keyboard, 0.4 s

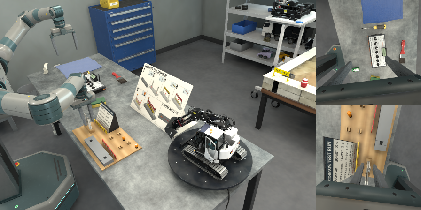R -439 796 1071, 0 100 0, -79 0 -61, 34. L -666 573 1603, 0 100 0, 80 0 60, 128. Base. Camera 878, -4 55 83, 100 6 0

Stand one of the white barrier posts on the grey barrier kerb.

R> f3 s1
